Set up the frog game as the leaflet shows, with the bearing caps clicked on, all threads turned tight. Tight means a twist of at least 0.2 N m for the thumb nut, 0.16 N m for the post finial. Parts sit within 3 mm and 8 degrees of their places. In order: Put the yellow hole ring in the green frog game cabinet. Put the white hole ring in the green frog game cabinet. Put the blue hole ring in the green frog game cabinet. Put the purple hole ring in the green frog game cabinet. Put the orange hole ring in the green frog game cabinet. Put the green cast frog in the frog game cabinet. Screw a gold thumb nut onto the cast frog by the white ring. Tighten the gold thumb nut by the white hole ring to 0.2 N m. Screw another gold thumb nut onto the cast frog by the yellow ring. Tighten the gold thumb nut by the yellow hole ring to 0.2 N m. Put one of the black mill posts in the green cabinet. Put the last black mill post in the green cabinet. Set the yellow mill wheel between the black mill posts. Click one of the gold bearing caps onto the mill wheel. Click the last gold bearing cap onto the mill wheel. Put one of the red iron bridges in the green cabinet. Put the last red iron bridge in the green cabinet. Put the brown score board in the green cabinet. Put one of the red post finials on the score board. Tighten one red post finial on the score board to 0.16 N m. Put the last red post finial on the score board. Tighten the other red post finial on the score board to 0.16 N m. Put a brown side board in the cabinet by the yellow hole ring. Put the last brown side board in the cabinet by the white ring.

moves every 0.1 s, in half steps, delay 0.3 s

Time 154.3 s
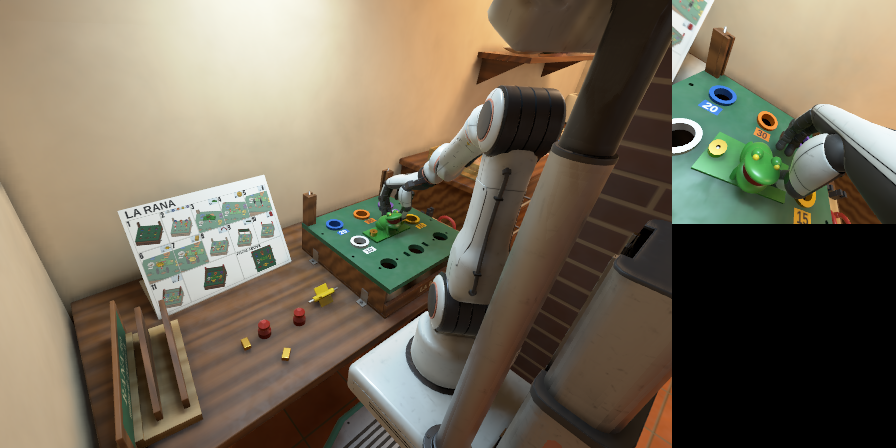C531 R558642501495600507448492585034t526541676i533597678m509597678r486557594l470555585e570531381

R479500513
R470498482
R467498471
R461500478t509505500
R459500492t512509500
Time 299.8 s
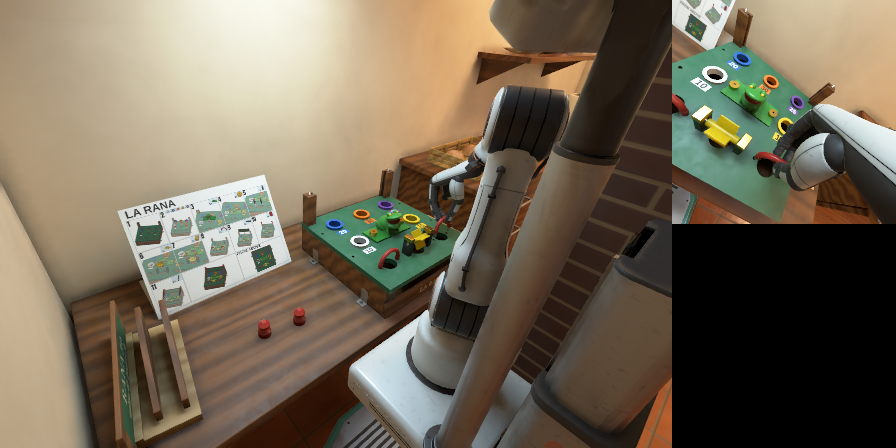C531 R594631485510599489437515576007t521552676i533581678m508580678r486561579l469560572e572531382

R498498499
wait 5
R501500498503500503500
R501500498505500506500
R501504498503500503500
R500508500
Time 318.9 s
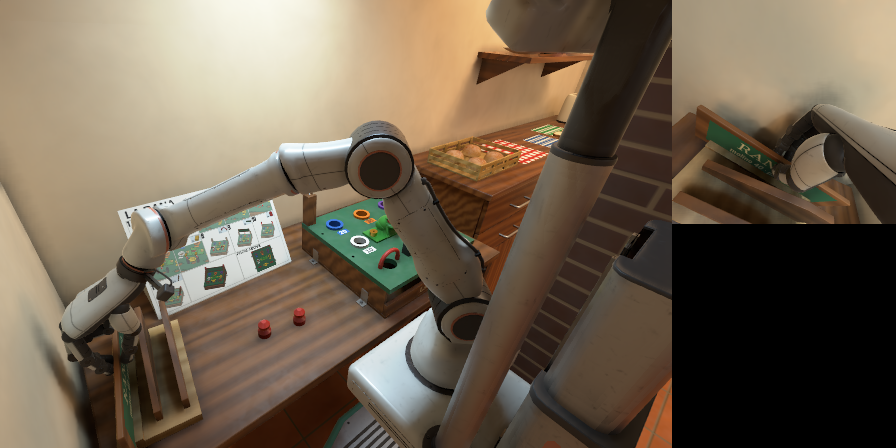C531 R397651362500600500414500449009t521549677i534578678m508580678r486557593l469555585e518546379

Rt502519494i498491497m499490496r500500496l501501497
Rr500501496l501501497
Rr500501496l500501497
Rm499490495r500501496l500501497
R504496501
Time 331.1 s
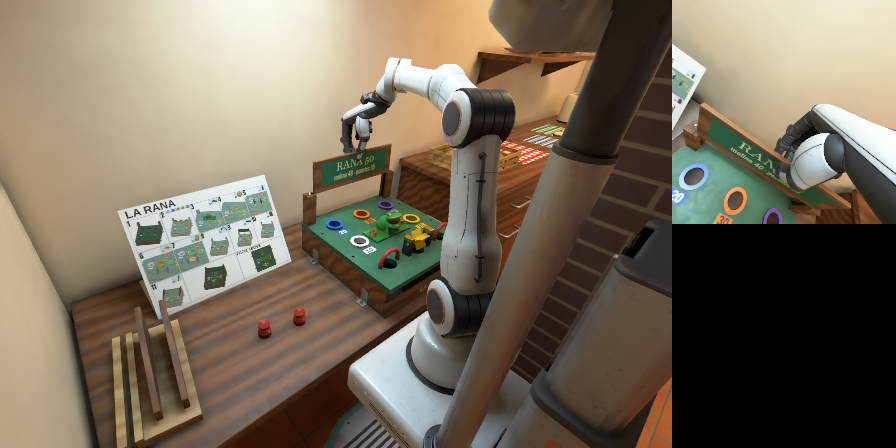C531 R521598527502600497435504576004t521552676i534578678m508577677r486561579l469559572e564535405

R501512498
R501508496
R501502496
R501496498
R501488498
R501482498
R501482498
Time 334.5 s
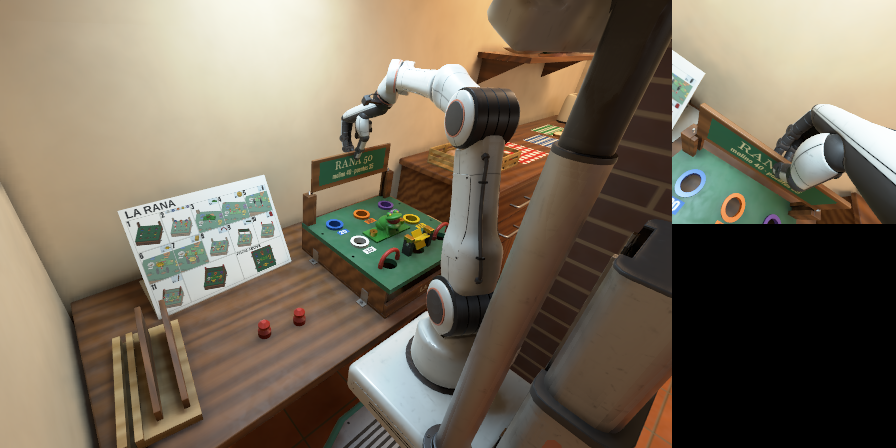C531 R520597527499600500435499576005t521552676i534578678m508577677r486561579l469559572e565535403

R502504499
R502500499
hold
hold
R501504498
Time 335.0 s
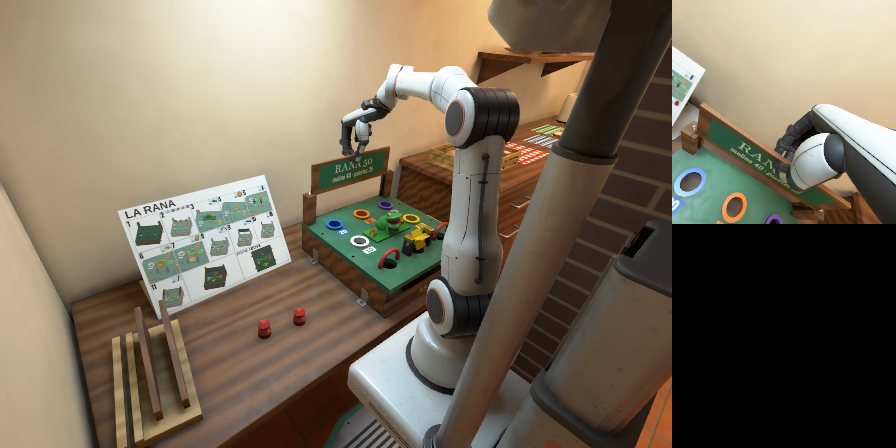C531 R520600527499600500435499576005t521552676i534578678m508577677r486561579l469559572e565535403

R501512498
R501530498
R501548498
R501560498
R501562498
R501560496
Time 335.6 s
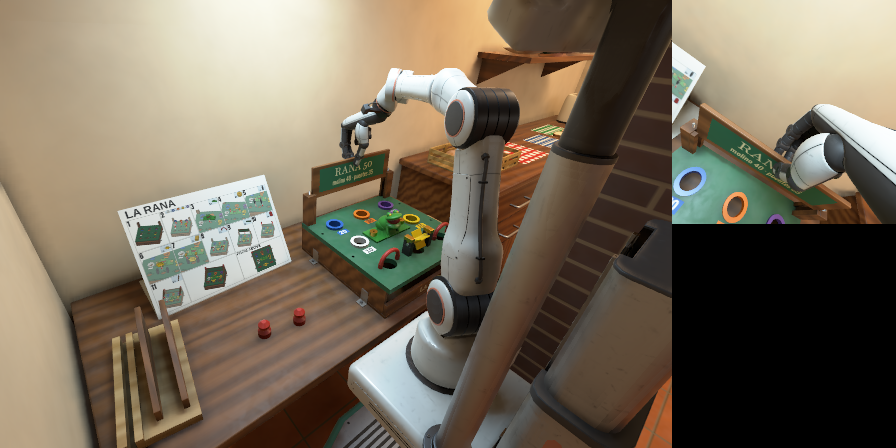C531 R520604527499600500435499576005t521552676i534578678m508577677r486561579l469559572e565535403

R501552498
R501540498
R501524498
R501512498
R501504498
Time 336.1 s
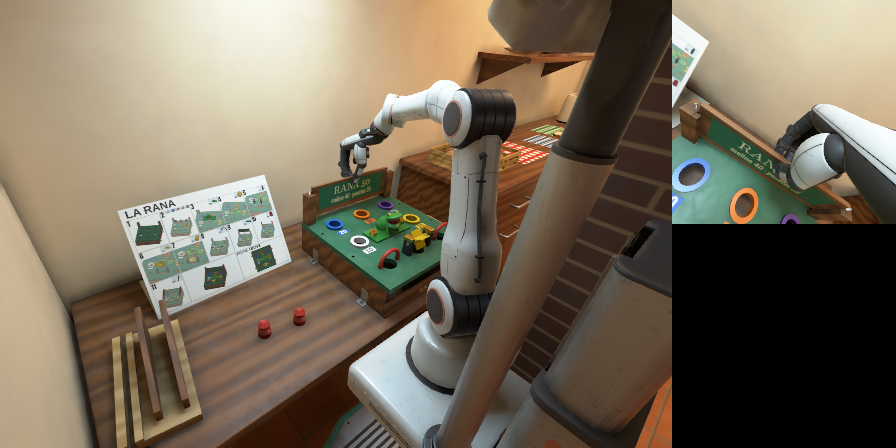C531 R520621527499600500435499576005t521551676i534578678m508577677r486561579l469559572e564535405

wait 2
Rt499509497i499497499m500495498
Rt500499500i500499500m500499500
R501496498i500501500m500501500
R501496498t500499500i500502500m500502500
R501494498t500499500i500503500m500503500
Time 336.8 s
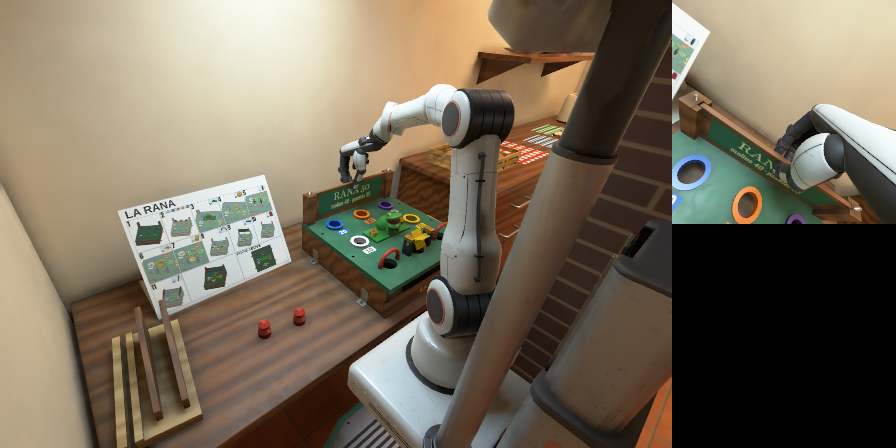C531 R520625527499600500435499576005t521551676i534578678m508577677r486561579l469559572e564536406

R501490498t500498500i500503500m500503500
R501478498t500492500i500509500m500510500r500498505l501498505
R499466496t500488500i500514500m500515500l500498504
R495460484500502500500t501484500i500518500m500518500r500498510l501497508
R487462467500506500500t501490500r500498507l500499505
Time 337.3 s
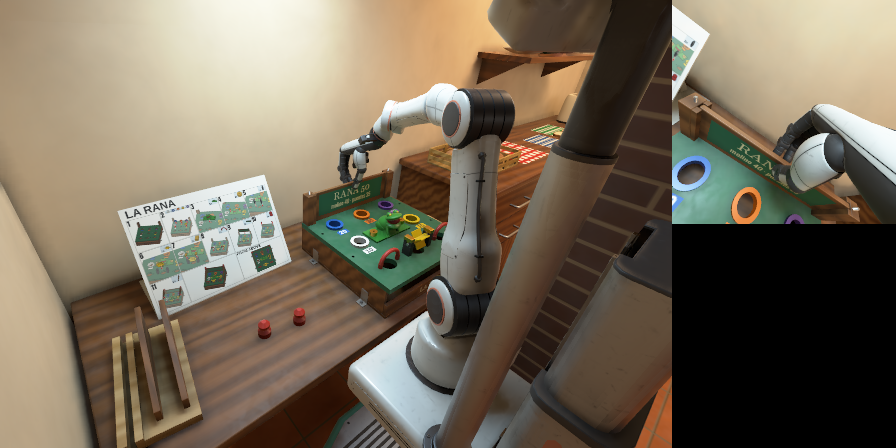C531 R520623527499600500435499576012t521548677i534582678m508581678r486561579l469559572e564536406

R476474442500510500500r500500505l501500505
R465486422500514500500t500499500r500500503l501500502
R460494411498516499500r500500503l501500502
R458496404498516499500l500500502
R456498403501518498500r500499502l500500502
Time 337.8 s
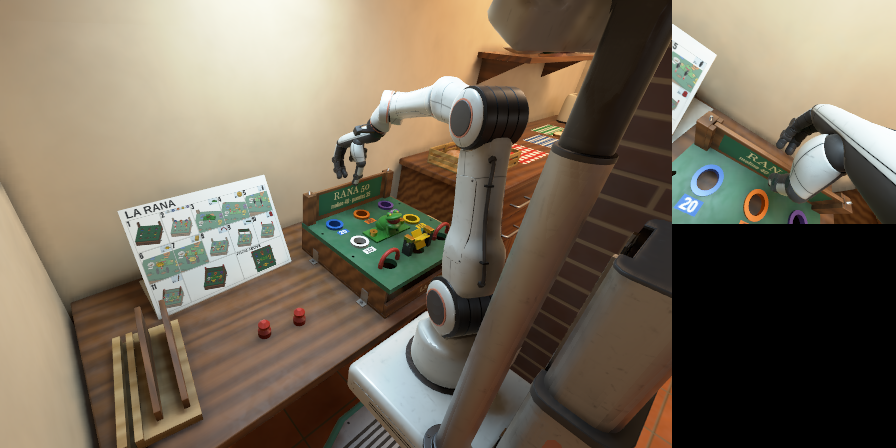C531 R516615518498600501440499580047t521532677i534601678m508601678r486558590l469557581e565533397

R456500403498518499500
R456504403498516499500l501499501
R458510406498516499500l501499501
R457520407498518501500
R459530410496518501500
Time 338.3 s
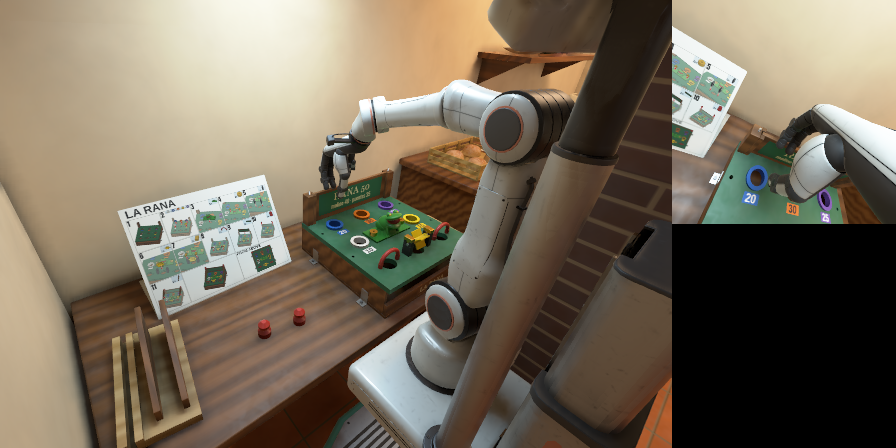C531 R504615492499600501454499589048t521532677i534601678m508601678r486557593l469556584e570531375

R460538412496516499500
R460542412496516499500
R460542412498516501500
R460542412498516501500
R460542412496516501500
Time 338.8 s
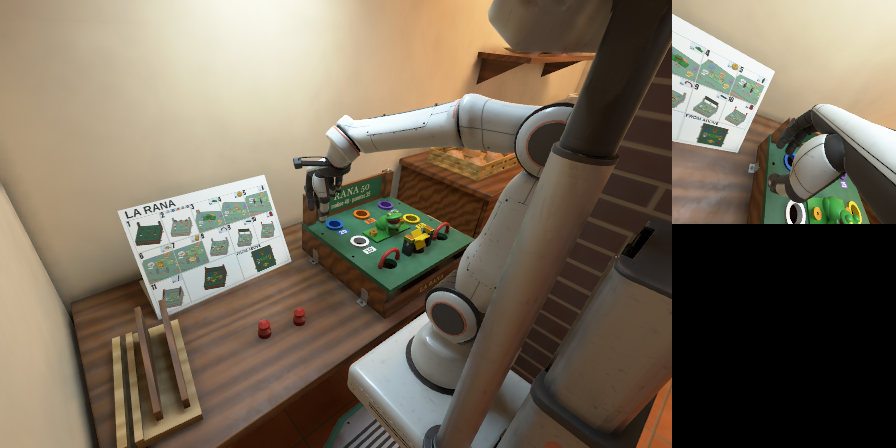C531 R493623467500600502470499595048t521532677i534601678m508601678r486557594l470555585e579532367

R460542412496516499500
R462544413496516499500
R460544411496516501500
R460542412496516501500
R460544412496516501500
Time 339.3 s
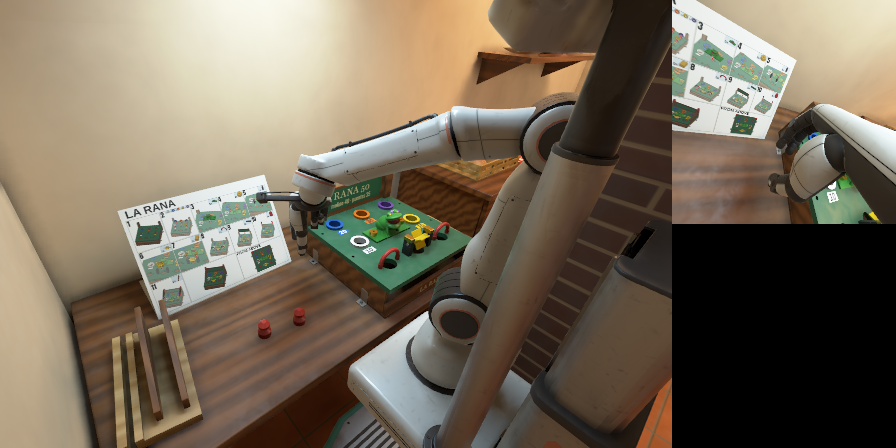C531 R481634442500600502485498599048t521532677i534601678m508601678r486557594l470555585e580531371

R460544412496516499500
R462542413494516498500
R463544416494516500500
R467546425496514501500
R475544444496510501500
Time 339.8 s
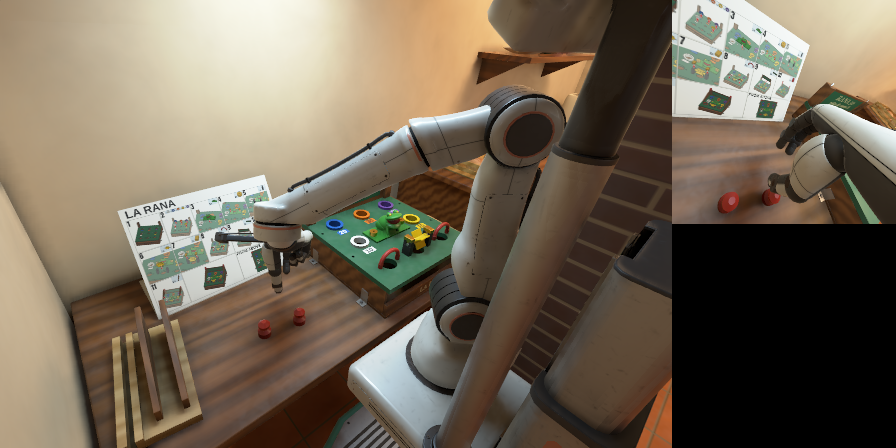C531 R470645418500600503501497600048t521532677i534601678m508601678r486557594l470555585e567531377

R485538466494506500500
R494526486
R499512498
R502502501498500499500
R502500501
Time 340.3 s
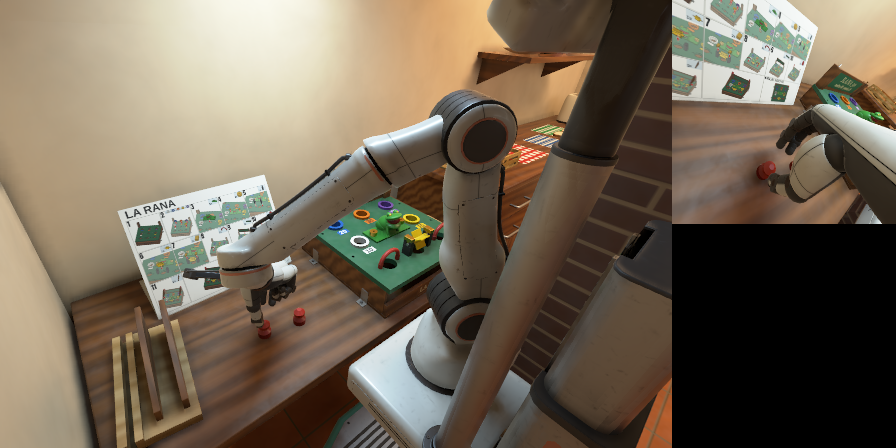C531 R463657403500600501510499599048t521532677i534601678m508601678r486557594l470555585e548533375

hold
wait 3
R501498502
R503500503
R503500503
hold
